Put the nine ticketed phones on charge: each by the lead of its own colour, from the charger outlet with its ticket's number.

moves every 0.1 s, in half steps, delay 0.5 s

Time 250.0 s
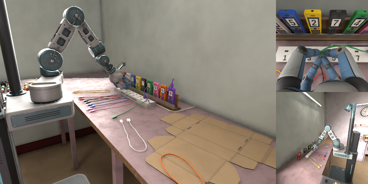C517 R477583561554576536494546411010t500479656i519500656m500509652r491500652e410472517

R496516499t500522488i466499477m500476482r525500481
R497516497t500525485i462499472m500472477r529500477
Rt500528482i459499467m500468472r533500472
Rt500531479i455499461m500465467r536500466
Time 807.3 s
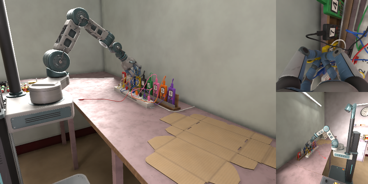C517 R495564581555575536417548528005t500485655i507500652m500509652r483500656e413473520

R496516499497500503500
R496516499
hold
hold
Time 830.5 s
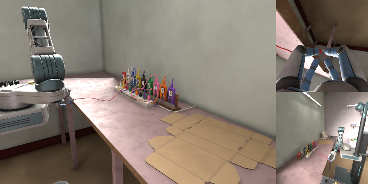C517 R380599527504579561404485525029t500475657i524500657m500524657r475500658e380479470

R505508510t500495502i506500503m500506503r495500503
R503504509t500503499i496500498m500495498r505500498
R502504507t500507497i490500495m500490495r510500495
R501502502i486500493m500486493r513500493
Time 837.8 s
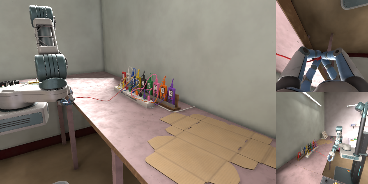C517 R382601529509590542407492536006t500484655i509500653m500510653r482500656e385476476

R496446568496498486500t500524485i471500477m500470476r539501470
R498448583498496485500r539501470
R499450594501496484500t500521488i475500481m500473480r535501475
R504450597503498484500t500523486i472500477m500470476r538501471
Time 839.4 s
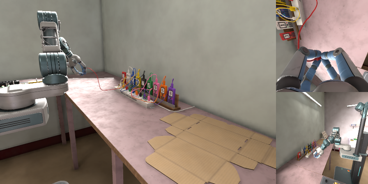C517 R394563588542582538410533529006t500484655i509500652m500510653r482500656e380479501

R601496553509494484500e534528531
R601498551508494486500r539501469
R602500550508494486500r539501469
R599498546507494485500r539501469
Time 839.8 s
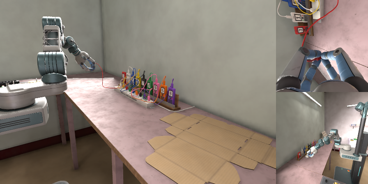C517 R409558605550576542414542527006t500484655i509500652m500510653r482500656e380484512

R583498542506494487500r539501470
R565498534507494490500r539501469
R547498523506496493500t499522486r539501469
R531500514504498495500r539502469
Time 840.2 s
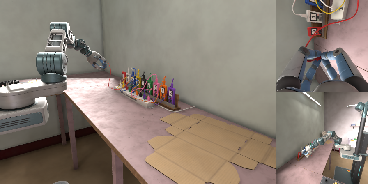C517 R430557616556568547417550526006t500484655i509500653m500510653r482500656e387490519

R514500508i474500480m500473479r535500475
Rt500517490i481500487m500480486r528500482
Rt500517491r527500483
hold
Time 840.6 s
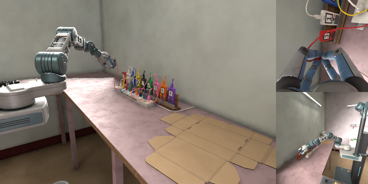C517 R446556624560562552421556525006t500484655i509500653m500510653r482500656e394497525

hold
R510502501
R523506501499500502500
R540512499
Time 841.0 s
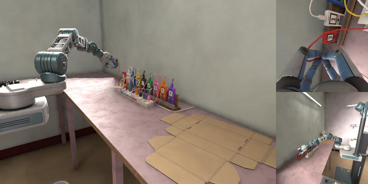C517 R449556626560560553422557525006t500484655i509500653m500510653r482500656e396498526

R550516500497500503500
R556516500
R554516502
R540516499499500502500
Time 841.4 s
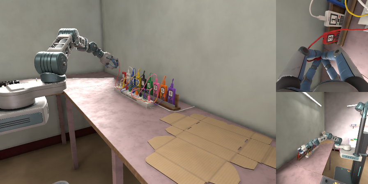C517 R451556626560560553422557525006t500484655i509500653m500510653r482500656e396499526

R523516499
R508516500
R504514499
R502510501
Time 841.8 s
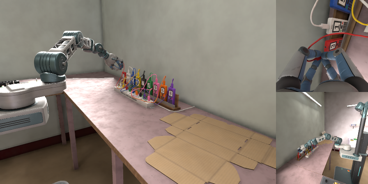C517 R461560626559562551421556524006t500484655i509500653m500510653r482500656e401502528

R500508500
R500508500t500518490i480500486m500478485r530500481
Rt500521487i476500482m500475481r533500477
Rt500523485i473500479m500472478r537500474
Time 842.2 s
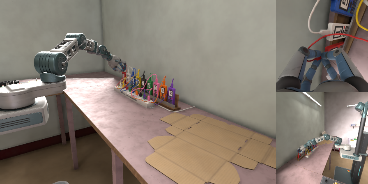C517 R466563626559563551420555524006t500484655i509500653m500510653r482500656e405505528

Rt500525484i472500477m500470476r538500472
R500508500t500528481i467500471m500466470r543500465
R500510500t500531477i463500465m500462464r546500459
R500512500t500532476i462500463m500461462r547500457
R498514499
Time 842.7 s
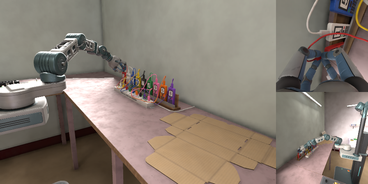C517 R466564626559562552420555524006t500484655i509500653m500510653r482500656e405505528

R498516499
R500514500498498501500
hold
hold
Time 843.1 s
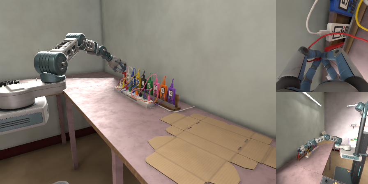C517 R466564626559562552420555525005t500485655i508500652m500509653r482500656e405505528

R498508501496500505500
R498506501491500508500
R498506501485500514500
R498504501482500520500
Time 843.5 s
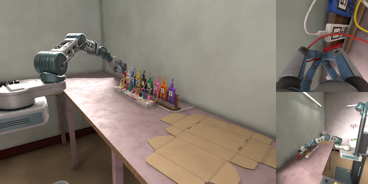C517 R466565626559562552420555524003t500486654i507500652m500509653r482500656e405505528

R496504501480500523500
R494504500481498521500
R492506500485498516500
R490508497491498510500e483558530
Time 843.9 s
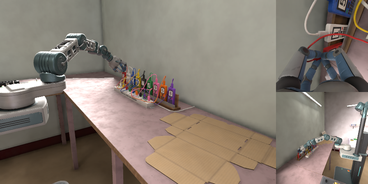C517 R466565626557566549418553522003t500486654i507500652m500509653r482500656e406505529

Re485536516
R492508498
Rt500527480i464500465r549500455
hold
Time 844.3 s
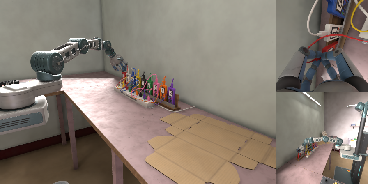C517 R466564626546579540411543516003t500486654i507500651m500509653r481500656e406511535

hold
R496510501
R498514501
R498516501
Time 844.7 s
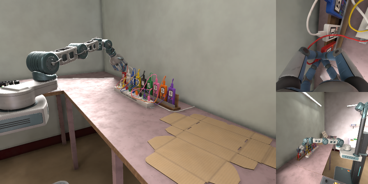C517 R465565625544581539410541515001t500488653i507500651m500509653r481500657e403519538

hold
Re502494499
R494518500
hold
R496520501
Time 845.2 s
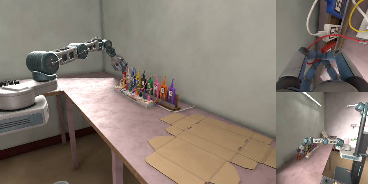C517 R466565625544581539410542515001t500488653i507500651m500509653r481500657e403520538

hold
hold
hold
R496526501
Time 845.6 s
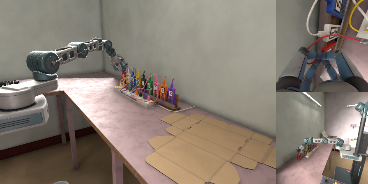C517 R466565625544581539410542516001t500488652i507500651m500509653r481500657e403518538

R496532501
R494532500e501494502
R494528500e498482499
Re500490500
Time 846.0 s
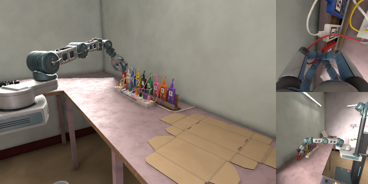C517 R466565625544580539410542516001t500488652i507500651m500509653r481500657e403518538

R494530500
R496530501
R498530501
hold
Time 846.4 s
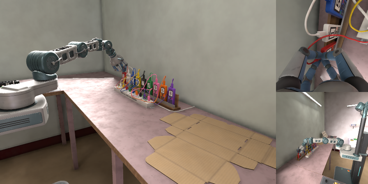C517 R466566625545580539411542516001t500488652i507500651m500508652r481500657e404518538

R496532501
hold
hold
hold
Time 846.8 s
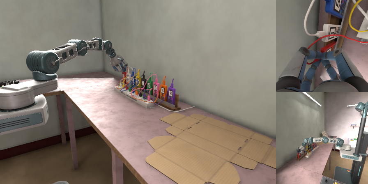C517 R466566625545580540411542516001t500488652i507500651m500508652r481500657e404514537

R496538501495496503500
R496542501495492503500
R496544501
R494546500
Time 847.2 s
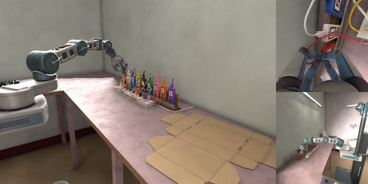C517 R466566625545580540411542516001t500488652i507500651m500508652r481500657e404515537

hold
R496546501
hold
hold
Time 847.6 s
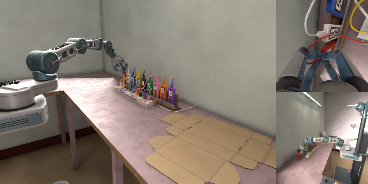C517 R466566625544580542410542514001t500488652i507500651m500508652r480500657e404512536

R496532501
R496518501
R496504501
R496492501
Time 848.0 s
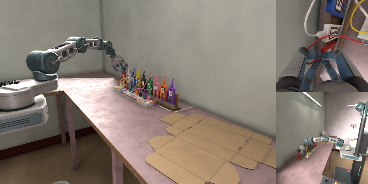C517 R466566625544580542410542514001t500488652i507500651m500508652r481500657e404510536

R496490501498498501500
hold
hold
R496498501i465500466m500463464r549500456
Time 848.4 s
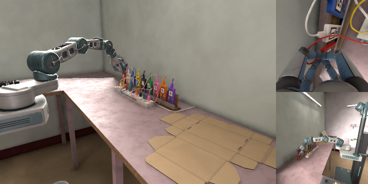C517 R466566625543581541410541513001t500489652i507500651m500508652r480500657e404511536

R496504501t500518488i474500479m500472477r540500470
R496506501t500500499i498500497m500496496r516500490
R494504500t500487504i517500505m500515504r496500499
R492502498500500500500t500485505i518500506m500517505r493500500
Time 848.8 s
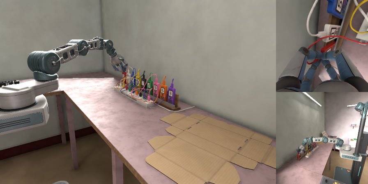C517 R466565625542582539409541512001t500489652i507500651m500508652r480500657e405514536

R486498492503500497500t500485506i516500506r493500501
R476492484507500492500t500489504i511500504r495500501
R462484482512502487500t500493502i504500501r498500500
R448484491518506480500t500501499
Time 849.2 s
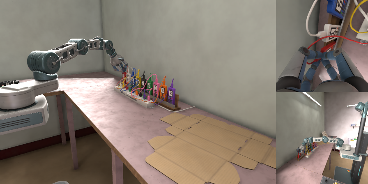C517 R466566625542581540410541512004t500487653i509500652m500510653r479500657e405513536

R442490499522510475500t500504499r501500500
R440492505523510473500
R443492508521510473500
R456494508517508478500
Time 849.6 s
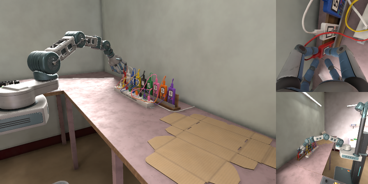C517 R462565623546578543411544514036t500470659i526500657m500525657r473500658e402502533

R471496506511506484500
R489498503
R496500501501502496500
hold
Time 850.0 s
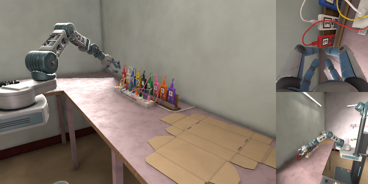C517 R450561624561561551421556527034t500473658i526500657m500526657r473500657e390491531

hold
R490494491499500504500
R479484479496500507500
R461468463493500510500e476452468
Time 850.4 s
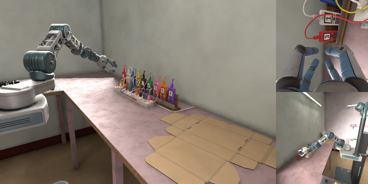C517 R445560625568551552428561534034t500473658i526500657m500526657r474500657e382492533

R449458449490500514500
R437452439487500515500
R436448435487500517500
R432446436486500519500
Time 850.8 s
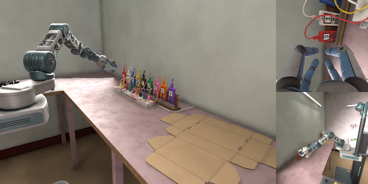C517 R444560623568552552428560534034t500473658i526500657m500526657r474500657e381491533

R432446436484502518500
R436450437485502516500
R442454443487500515500
R456466458490500512500
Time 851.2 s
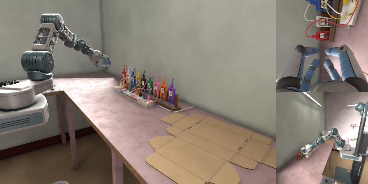C517 R432551612562562548422555529034t500473658i526500657m500526657r474500657e376479524

R473478473493500508500
R485490487
hold
hold
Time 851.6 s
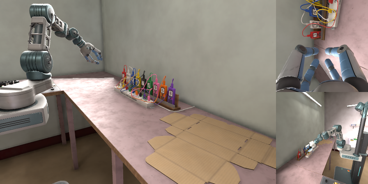C517 R418540599554573542416548524034t500473658i526500657m500526657r474500657e370469509

hold
hold
hold
hold
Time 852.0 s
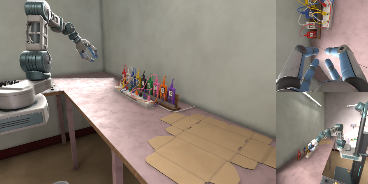C517 R412536594550577539414545523034t500473658i526500657m500526657r474500657e369466502

hold
hold
hold
hold
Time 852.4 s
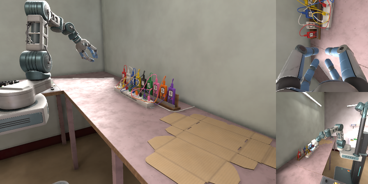C517 R412536594550577539414545523034t500473658i526500657m500526657r474500657e369466503

hold
hold
hold
hold
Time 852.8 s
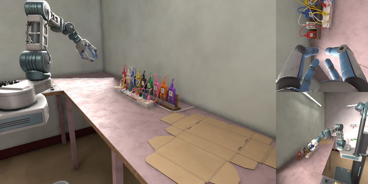C517 R412536594550577539414545523034t500473658i526500657m500526657r474500657e369466503

done
